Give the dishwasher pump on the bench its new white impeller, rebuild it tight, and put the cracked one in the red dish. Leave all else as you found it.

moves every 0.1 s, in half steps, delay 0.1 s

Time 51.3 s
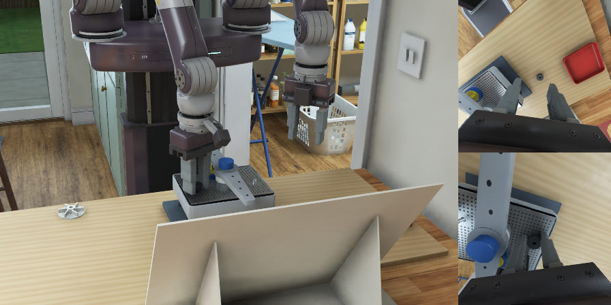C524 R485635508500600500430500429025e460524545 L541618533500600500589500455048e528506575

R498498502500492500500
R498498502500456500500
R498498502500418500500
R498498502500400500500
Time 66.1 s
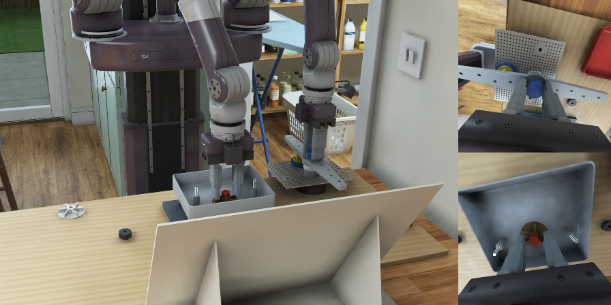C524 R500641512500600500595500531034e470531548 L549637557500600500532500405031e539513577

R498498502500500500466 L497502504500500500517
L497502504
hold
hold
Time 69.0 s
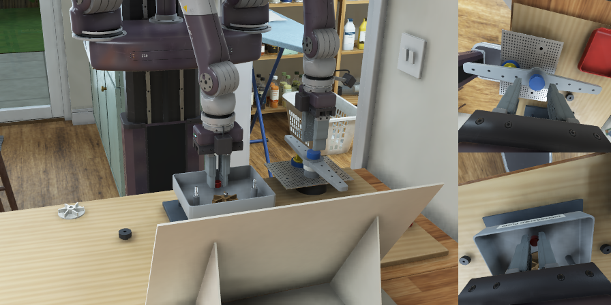C524 R495644527500600500595500531032e470527553 L549631558500600500532500405048e537508580

R498498502
R498494502
R498480502
R498462502
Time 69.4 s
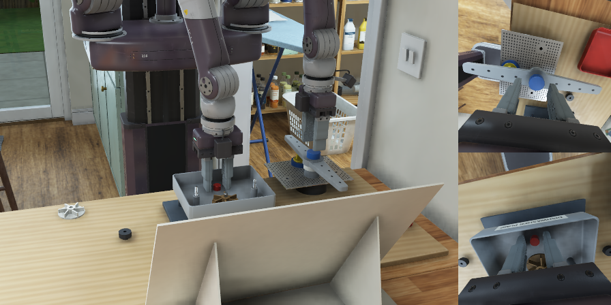C524 R495643527500600500595500531032e470526553 L549631558500600500532500405048e537508580

R498446502
R494436501 L494498499500498500520
R472434500500502500500 L480498487500486500500
R446440498500504500540 L462498472500472500500
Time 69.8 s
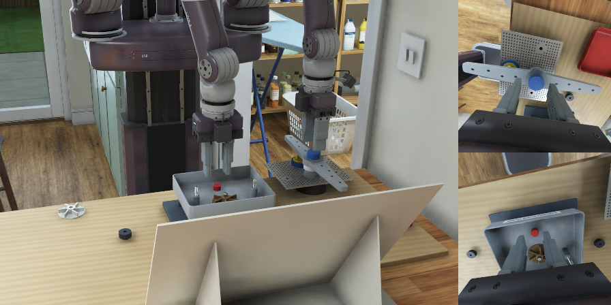C524 R495632527500600499595500531032e466515556 L548631557500600500533500406068e536509579

R418464495502504500500 L441498452500458500500
R398486492502506500500 L426496440500446500500
R390498493500506500500 L419496433500440500500
R390502493500506502500 L419498433500440502500
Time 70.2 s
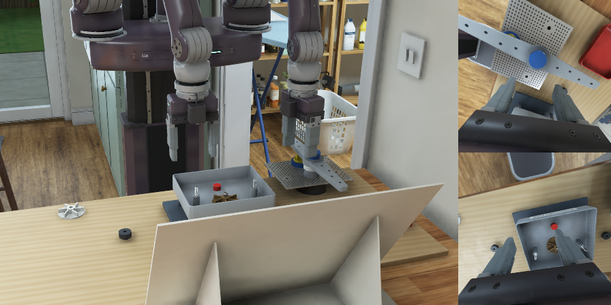C524 R477625526501600500596499527072e454508555 L536631546501600501563500422068e526511573

R391506495500506502500 L419498433498440502500
R393510495500506502500 L421498435498440502500
R397522496500506502500 L423498435498440502500
R398534494500506502500 L421498433498440502500
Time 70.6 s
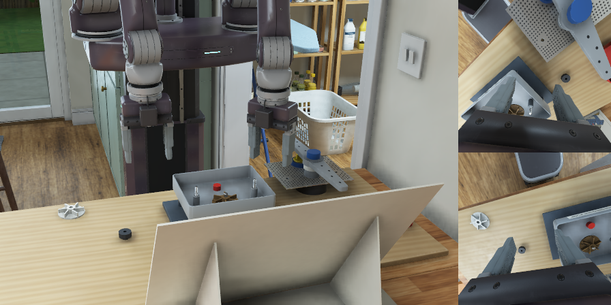C524 R454627524501600499597499523072e441507550 L519631532501600501590499457068e515515567

R400542494500506502500 L421498435500442502500
R402544495500506502500e440532458 L425498438500444502500e476520486
R404544495500506502500e468520475 L441498450498454502500e467526477
R406542495500506502500e434538469 L459498465498466502500e483512489
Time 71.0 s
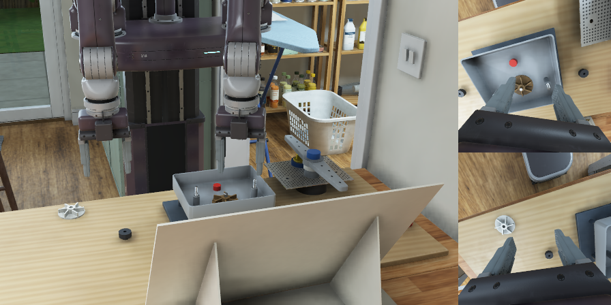C524 R433636522501600500598499519072e428513543 L503631518501600501600499497068e506521562

R419536498500506500500 L478498482500482502500
R439526499 L493498495500494502500
R467514501498502502500
hold
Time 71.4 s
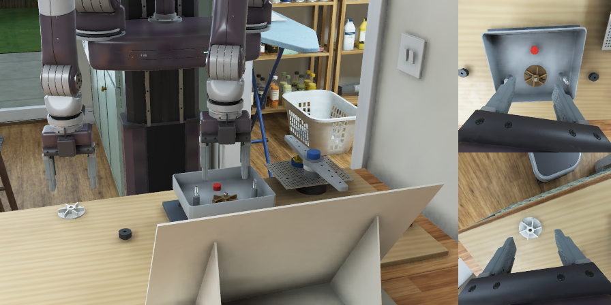C524 R418643521501600500599499516072e418518539 L499631514500600501600499509068e504522561

hold
hold
hold
hold
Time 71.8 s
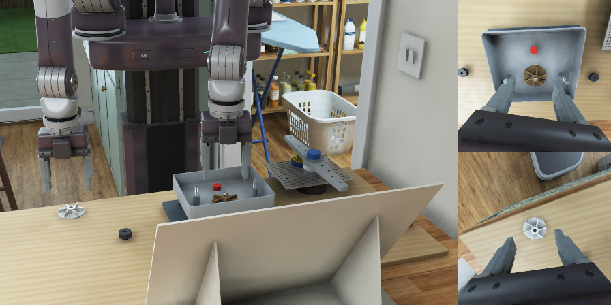C524 R417643521500600499599500515072e418519539 L499631514500600501600500509068e504522561

R502500500 L502498502
R504500501 L506500503
hold
hold
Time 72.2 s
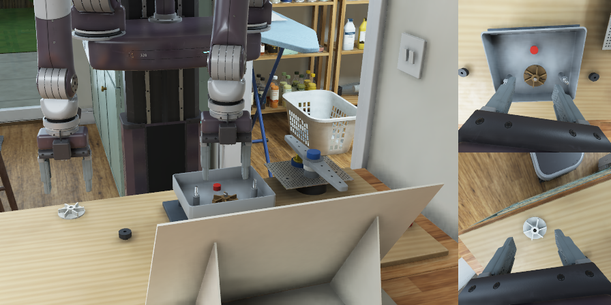C524 R417644521500600499599500515072e418519539 L500631514500600501600500509068e505523561

hold
R500510502500522500500 L500518502
R500526502500546500500 L500538502500502500500
R502536502500562500500 L502548502
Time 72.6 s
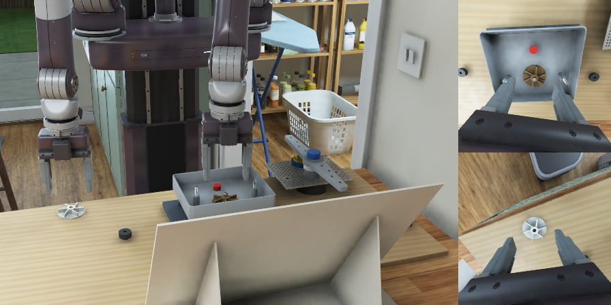C524 R417646521500600500600500504072e418522538 L500634514500600501600500509068e504526560

R502540502500566500500 L502544502
R501538504500544500500 L502536502498500500500
R499530504 L502524502498500500460
R501518504 L501512504498500500460
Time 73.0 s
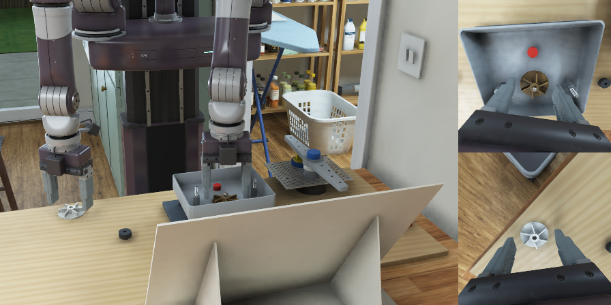C524 R417655521500600500595500467072e418529535 L500644514500600501600500508063e504532558

R502506502500500500460 L500502502500500500460
R502500502500500500460 L500500502500500500490
R500498502498498500460 L500500502498500500490
R500498502498498500490 L500500502500500500490
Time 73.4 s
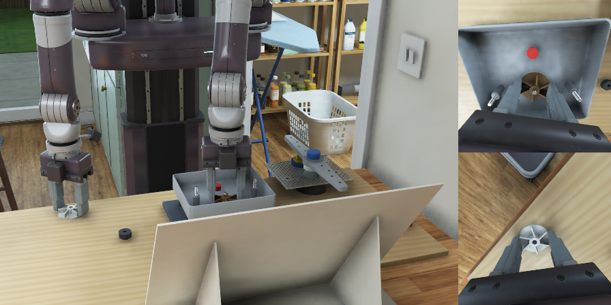C524 R417656521500600500595500468047e418530535 L500644514501600501600499508047e504532558

R500496502500500500490 L502498502
R502482502500500500490 L502484502
R504464501500498500500 L500470502
R517446495500484500500 L500454502
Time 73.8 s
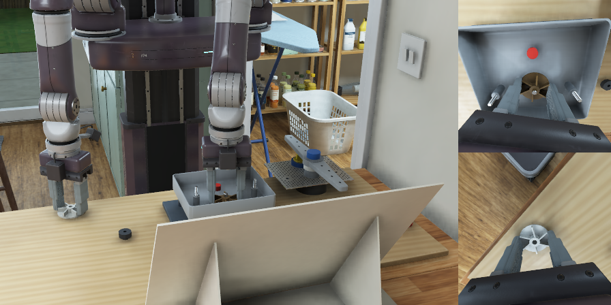C524 R417654521500600500595499468047e418527536 L500644514501600501600499508047e504531558

R532438489500470500500 L502448502
R547434481500456500500 L502442502
R555436472500448500500 L501444504
R558438469502446500500 L501468504
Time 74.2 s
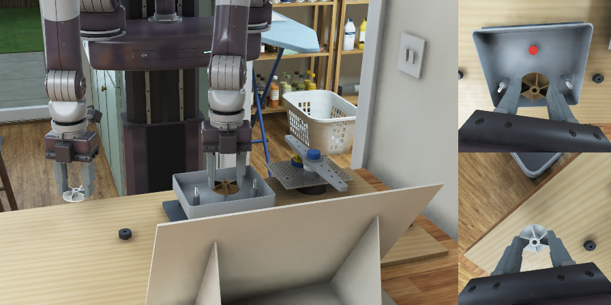C524 R425641517500600499600500493047e425516540 L500633514501600500600499508047e504523561

R555442470502450500500 L502490502
R544452477500460500500
R530466487500470498500
R515482494
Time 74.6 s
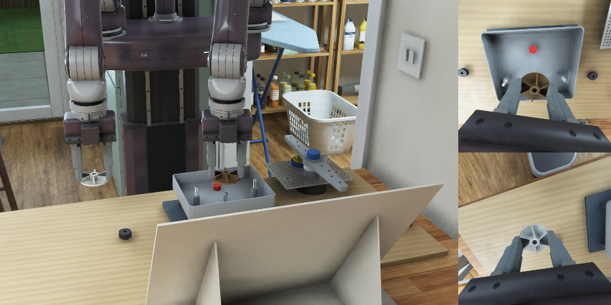C524 R435630511500600500597500526047e431510543 L500631514501600501600499508047e504522561

R504492501498496500500
hold
R502500502500500500500
hold
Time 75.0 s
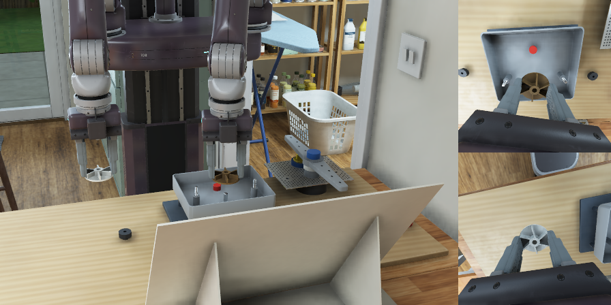C524 R436628511500600500595500530047e431509543 L500630514501600501600499508047e504522561

hold
R528498504 L527496506
R558496505 L555492509
R584496505 L581490511
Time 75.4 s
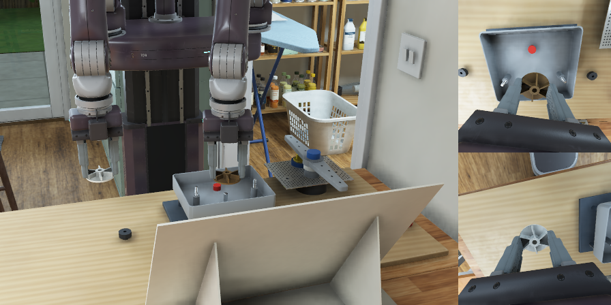C524 R440629511500600500595500530047e435510544 L503630515500600501600499508047e508521562

R600496506 L597488513
R604498506 L603488514
R606498507 L603488512
R605496504 L601492512
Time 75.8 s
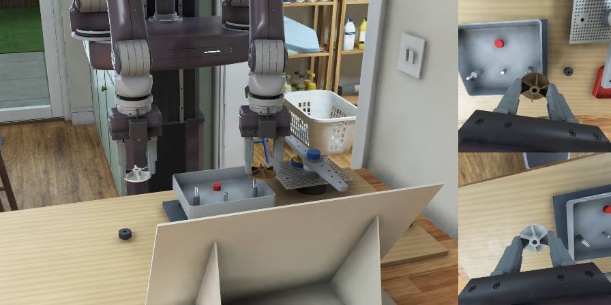C524 R461628511499600500595501530047e448512546 L524628517500600501600500508047e520519563

R605496504 L599496513
R604498506 L599502513
R604500506 L603506512
R603506504 L601510512
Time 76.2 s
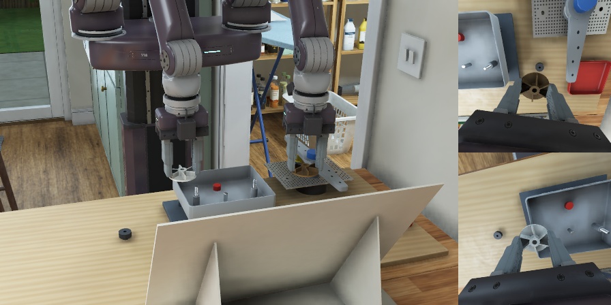C524 R484628512500600500595500530047e461517548 L545628519500600501600500508047e533520565

R594514505 L601510512
R560530503 L599512512
R524542502 L595514513
R504530501 L583534511
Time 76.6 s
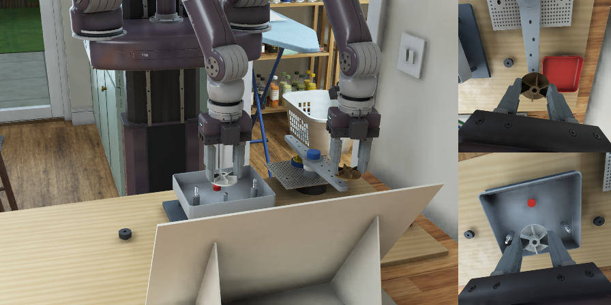C524 R500633513500600500595500530047e469526549 L567631521499600501600501508047e546527567

L569554509
R496500501 L547558507
L528550504
L510528502498500498500
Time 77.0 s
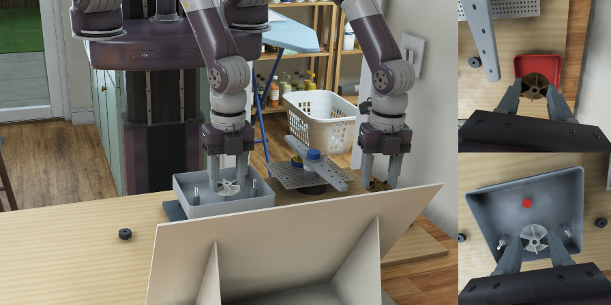C524 R501636513500600500595500530047e469527548 L580642523499600501600501508047e553539567

R496498501
L496498501
hold
hold
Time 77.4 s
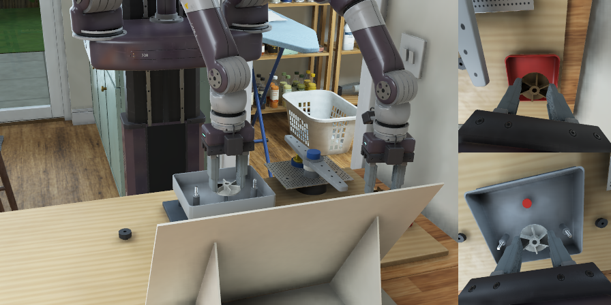C524 R500636513500600500595500530047e469527548 L581645523500600500600500508047e553540567

hold
hold
R496498501 L496496499
hold
hold
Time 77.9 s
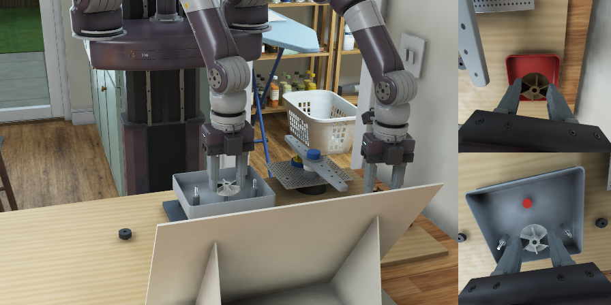C524 R500636513500600500595500530047e469527548 L581645523500600500600500508047e553540566

hold
R498508502 L496526501
R496516501 L494552501
R496518499 L496556499
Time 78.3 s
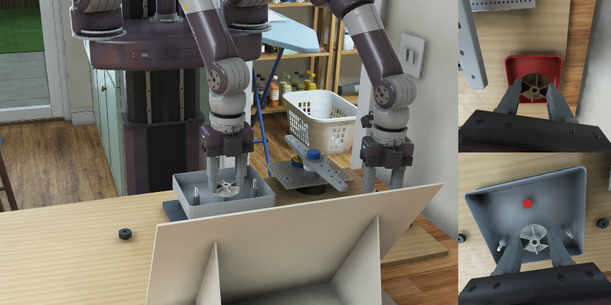C524 R500638513500600500595500530047e469529548 L581650523500600501600500508047e553545566

R498514500 L498542500498500500513
R498516502 L498522502
R498522502
hold
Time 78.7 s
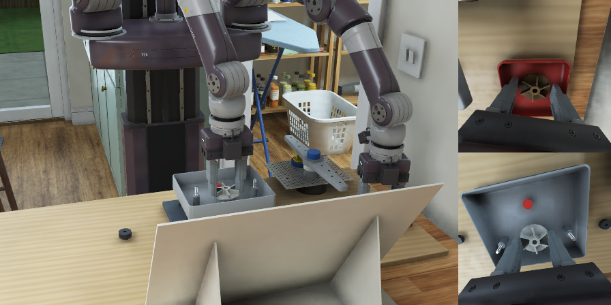C524 R500639513501600499595500530047e470530548 L581656523500600500600500508060e553551565

R498520502
hold
hold
hold
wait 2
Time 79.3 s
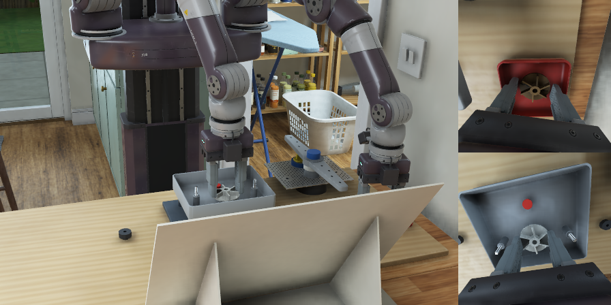C524 R500639512500600500595500530047e470530547 L581656523500600500600500508060e553551565

hold
L500500498
hold
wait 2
R498528502 L498478500
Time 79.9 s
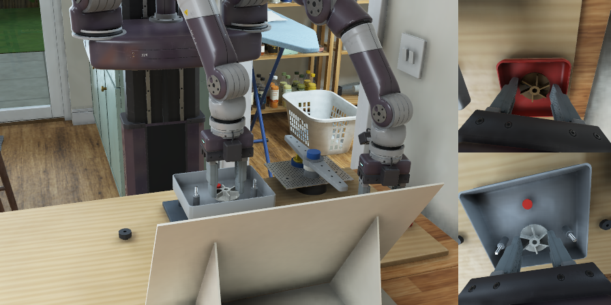C524 R500639512500600500595500530047e470530547 L581656523500600500600500508060e553552565

R498540502 L498460500
R498544502 L498456498
R498542502 L498462500502500500500
R498532502 L500478500
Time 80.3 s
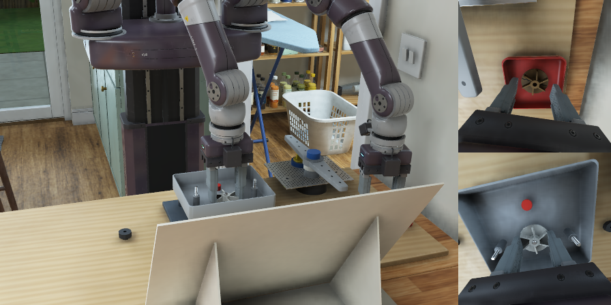C524 R500643512500600500595500530047e470534547 L581649522500600500600500508060e553544566

L500492500
hold
hold
hold
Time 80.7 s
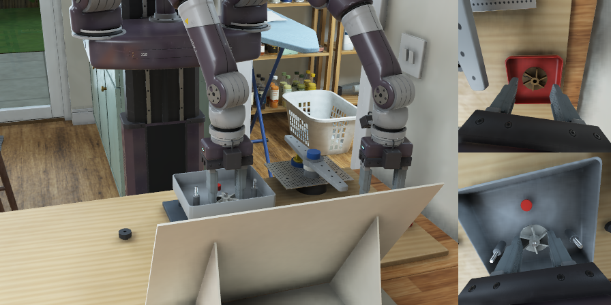C524 R500643512500600500595500530047e470534547 L581647523500600500600500508060e553543566

hold
L501502496
hold
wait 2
R498514502 L493480503500516500488
